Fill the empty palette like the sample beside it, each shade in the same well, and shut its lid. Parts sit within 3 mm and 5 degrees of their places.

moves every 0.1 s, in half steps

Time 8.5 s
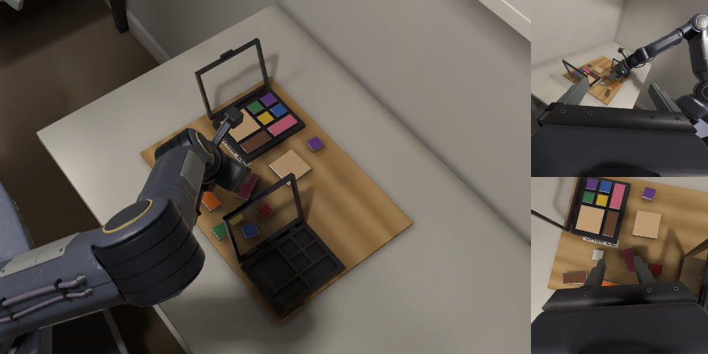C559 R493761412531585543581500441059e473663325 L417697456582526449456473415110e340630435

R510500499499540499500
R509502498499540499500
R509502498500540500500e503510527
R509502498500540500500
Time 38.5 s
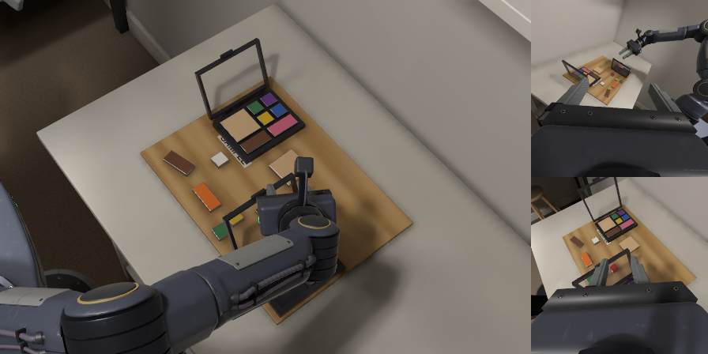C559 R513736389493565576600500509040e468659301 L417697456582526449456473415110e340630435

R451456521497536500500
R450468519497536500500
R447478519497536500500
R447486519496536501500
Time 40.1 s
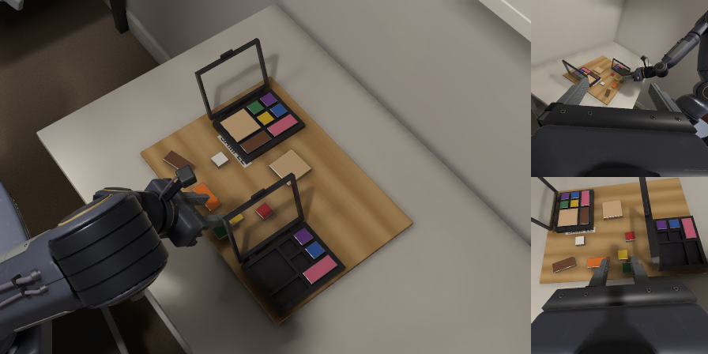C559 R485759388556571542560500420040e465652320 L417697456582526449456473415110e340630435

R511534476499514501500
R506520486
R503508492500502500500
R500500497
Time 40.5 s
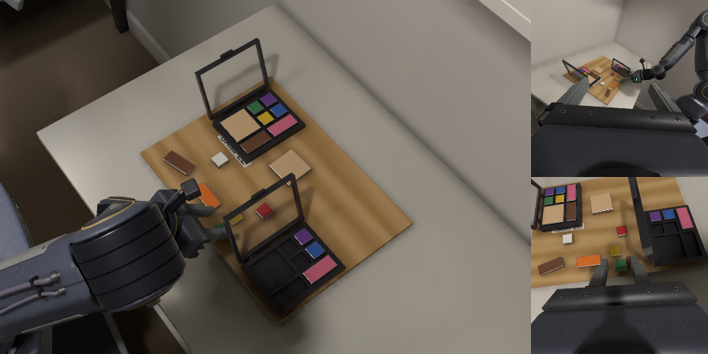C559 R486763385558572539556500417040e469657321 L417697456582526449456473415110e340630435

hold
hold
hold
R504514502
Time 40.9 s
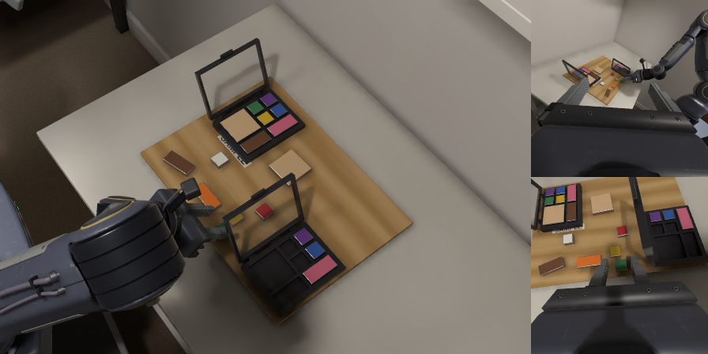C559 R486763385557572539556500417040e469656321 L417697456582526449456473415110e340630435

R510528505
R511534506500498500500
R508530506
R503522503500498500500
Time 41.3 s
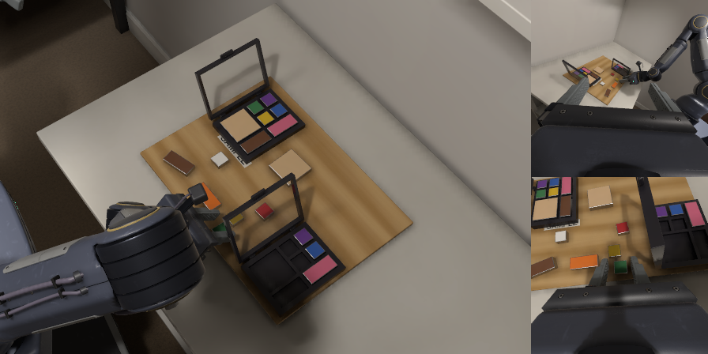C559 R489770387557572540557500418040e474663323 L417697456582526449456473415110e340630435

R500514500
R500508497
hold
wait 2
R499498501500500500482
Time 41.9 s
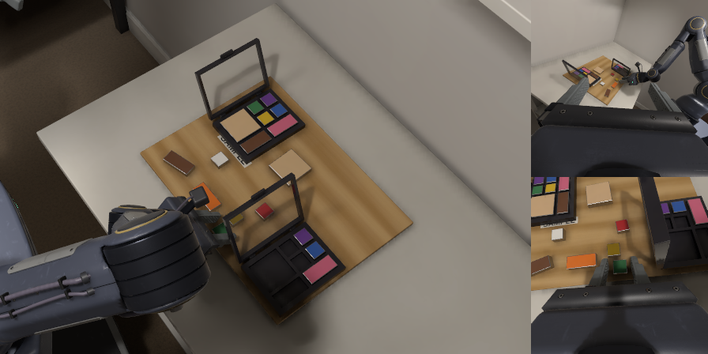C559 R489772387557572540557500418040e475665323 L417697456582526449456473415110e340630435

hold
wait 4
R499498499500500500496
hold
hold
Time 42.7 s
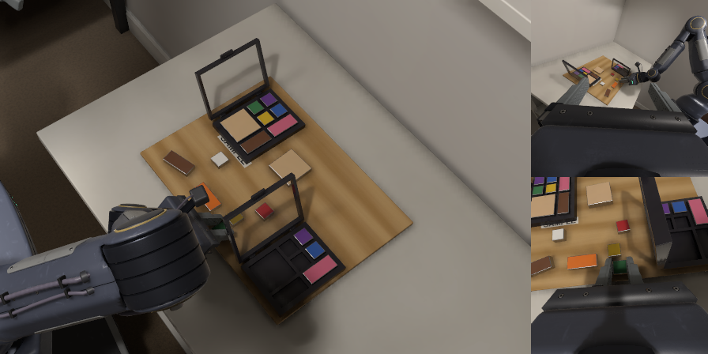C559 R489771387557572540557500418025e475665324 L417697456582526449456473415110e340630435

R491484502500496500500
R483466505500492500500
R470446512500484500500
R461432517500476500500
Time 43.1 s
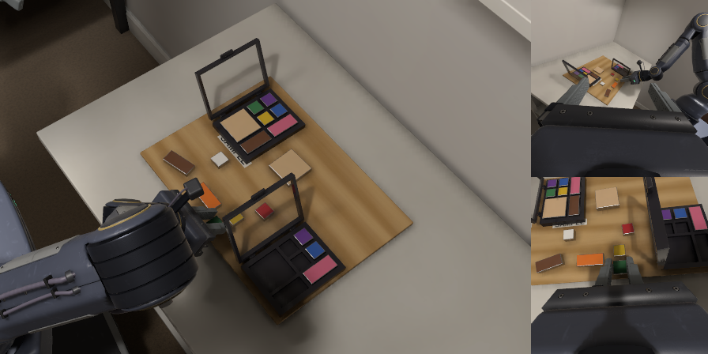C559 R485765389554572543562500422025e471659322 L417697456582526449456473415110e340630435

R463420516500468500500
R473414509500464500500
R490418498500460500500
R507426490500460500500
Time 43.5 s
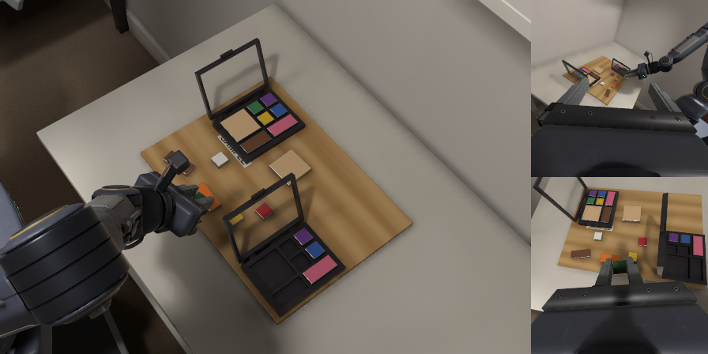C559 R480748391542572555580500440025e455643311 L417697456582526449455473415110e340630435

R525440483501462501500
R535448476501460501500
R544462471500460500500
R551472469500460500500
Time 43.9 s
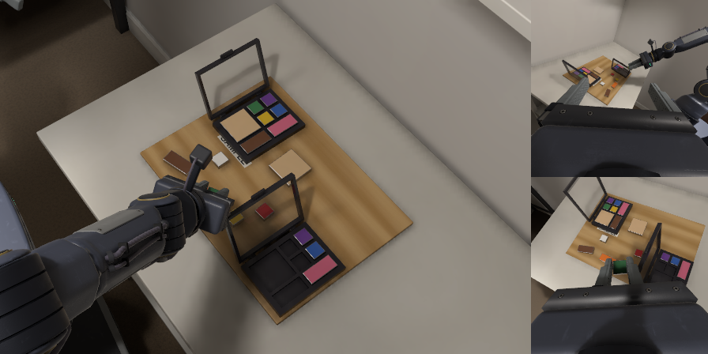C559 R487737386525572565594500465025e446641298 L417697456582526449456473415110e340630435

R555484471500462500500
R558494468500462500500
R556504470501462501500e548552472
R556512470501462501500
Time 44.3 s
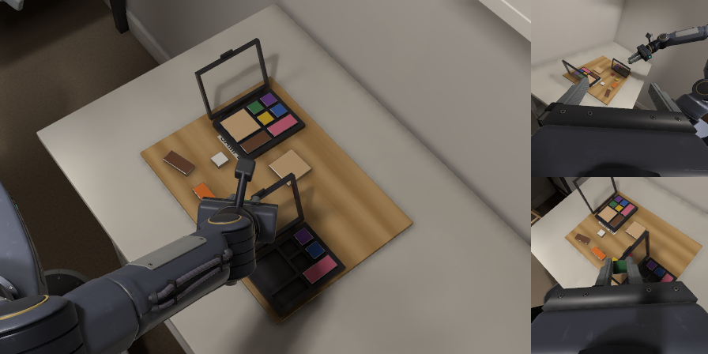C559 R499736380506572569600500492025e453649291 L417697456582526449456473415110e340630435

R556522472500462500500
R553530475500462500500
R550538478500462500500
R549544479500460500500
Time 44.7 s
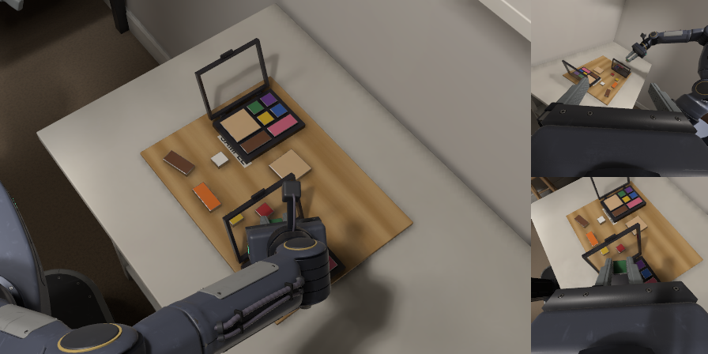C559 R511742375486572568598500520025e466663291 L417697456582526449456473415110e340630435

R543550482500462500500
R537556484500464500500
R529558490500466500500
R521554494499470499500
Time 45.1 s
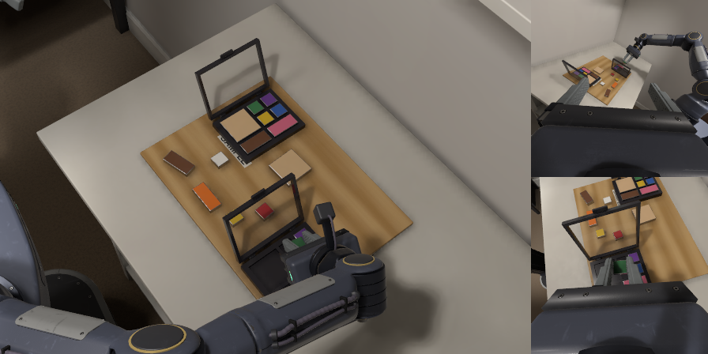C559 R520754371468572562589501546025e478679297 L417697456582526449456473415110e340630435

R513548499500476497500
R507538502501482499500
R501528504500486500500
R497518503499492499500
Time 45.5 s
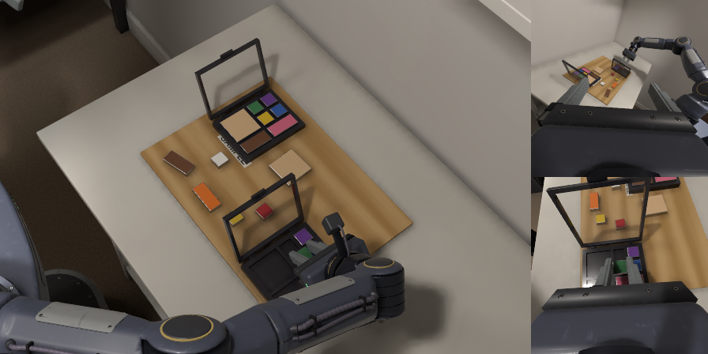C559 R522763372459572556581500559025e483689303 L417697456582526449456473415110e340630435

R496508501499496499500
hold
R499498501
hold
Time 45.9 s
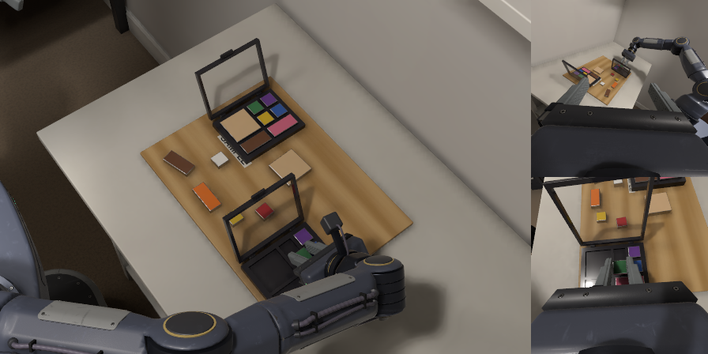C559 R522764372458572555580500560025e483690304 L417697456582526449456473415110e340630435

hold
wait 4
R493500507
R485502516e501504499
R478504526501498501500
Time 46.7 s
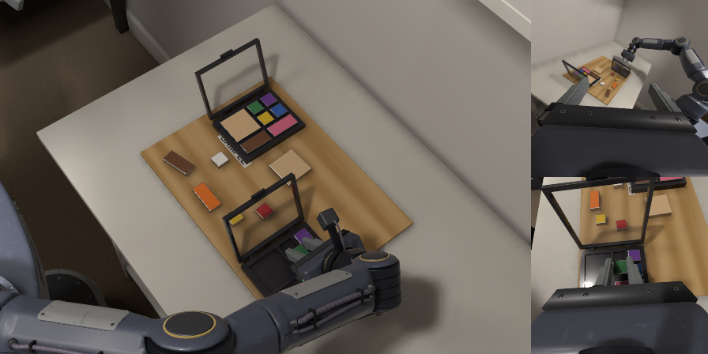C559 R520764374458572555580500560025e483690304 L417697456582526449456473415110e340630435

R475506526
R479508525
R485510516
R491512508
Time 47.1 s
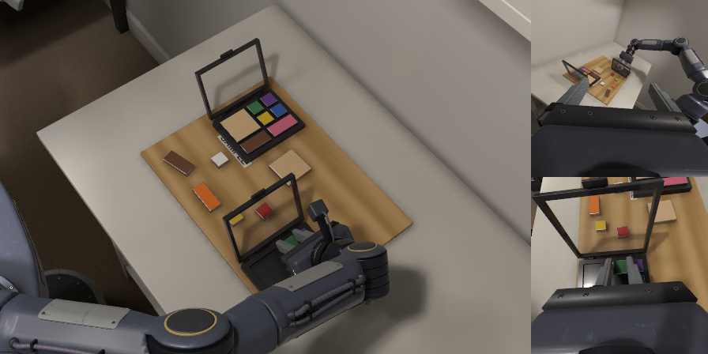C559 R516767379458572555580500561025e484690305 L417697456582526449456473415110e340630435

R494512503
R497510500
R497508500
hold
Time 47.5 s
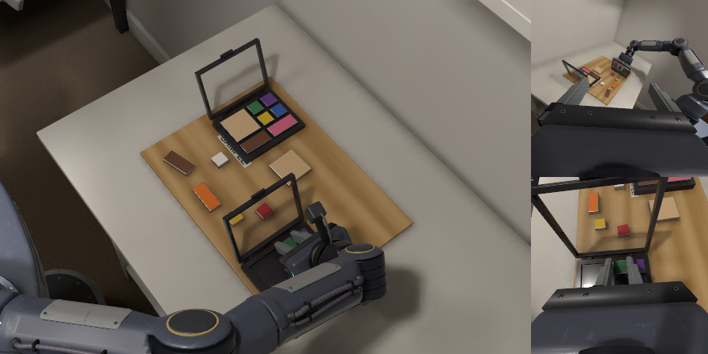C559 R516769379458572555580500561025e484692305 L417697456582526449456473415110e340630435

hold
R500498500
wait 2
R497498500500500500515
hold
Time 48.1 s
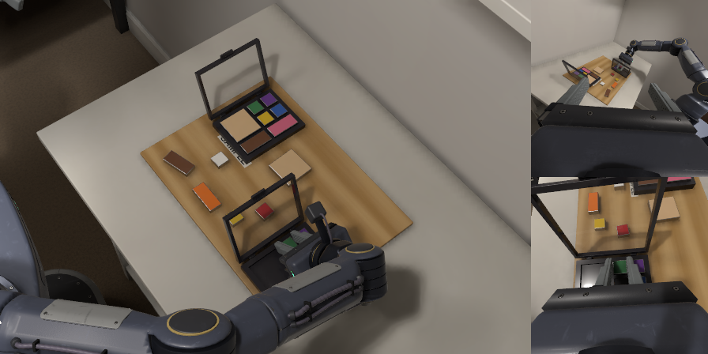C559 R516769379458572555580500561025e484692305 L417697456582526449456473415110e340630435

R499498499
hold
hold
hold
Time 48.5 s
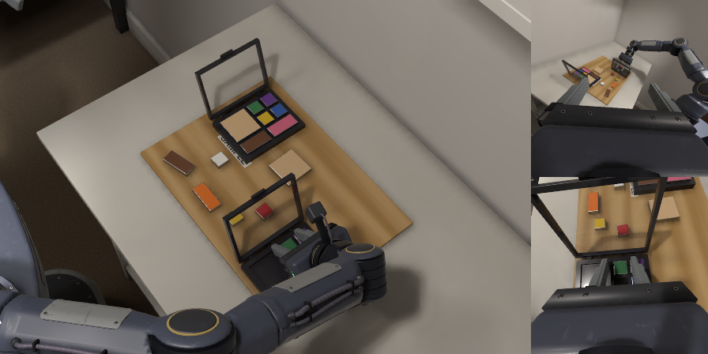C559 R516769379458572555580500561040e484692305 L417697456582526449456473415110e340630435

R497496500
R497480500
R494460500
R489436502501498499500
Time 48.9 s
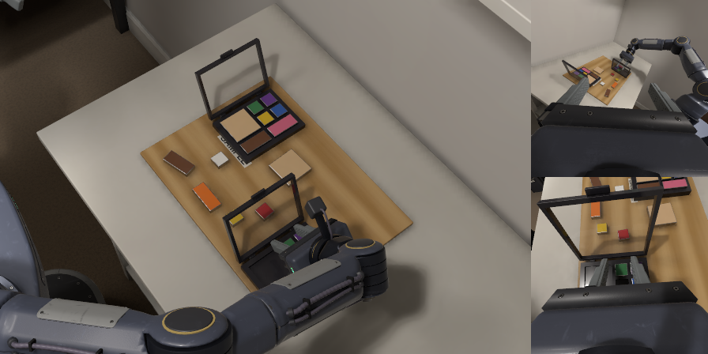C559 R516765379458572555580500561040e483689305 L417697456582526449456473415110e340630435

R483418505
R471402513500496500500
R460400521500494500500e477440499
R448408535500490500500e479446506
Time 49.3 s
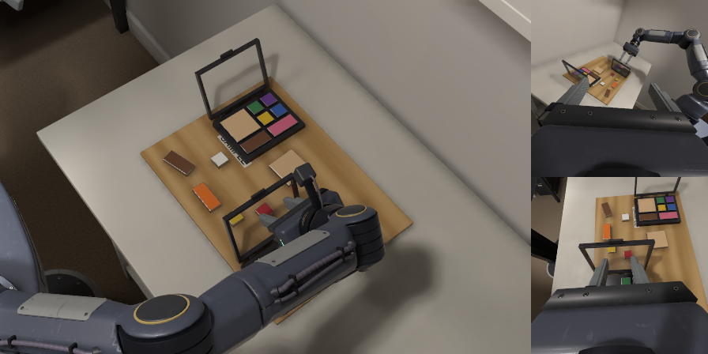C559 R510746382457572555578500563040e479676304 L417697456582526449456473415110e340630435

R439428546500488500500e484458515
R431456561500484500500
R425484569500484500500
R422510575500484500500
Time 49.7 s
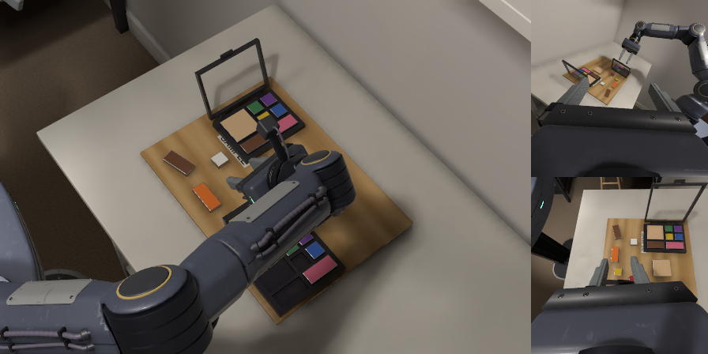C559 R494736396451572549570500571040e476669309 L417697456582526449456473415110e340630435

R422528575500486500500
R424544573500486500500e518524549
R427556568500488500500
R431562561500490500500
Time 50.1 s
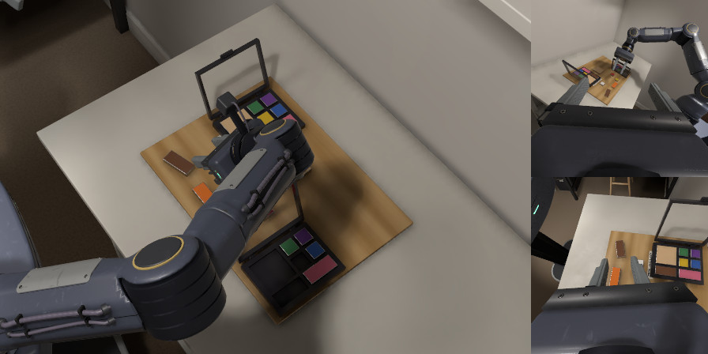C559 R479746411446572543563500578040e479673319 L417697456582526449456473415110e340630435

R434566558500492500500
R444566549
R458560537501496499500
R472546520
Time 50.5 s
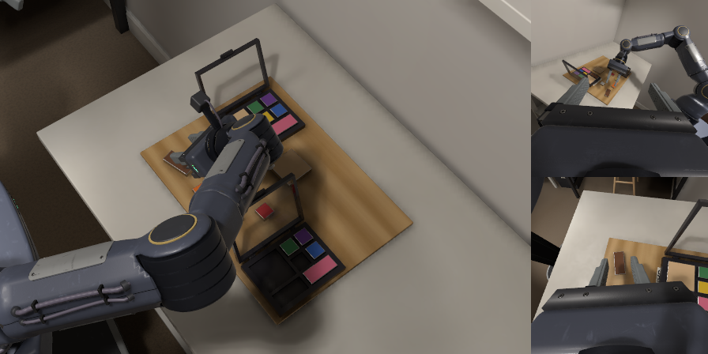C559 R468760421444572541559500581040e482679329 L417697456582526449456473415110e340630435

R484532509
R494514503
R499504499
hold
hold
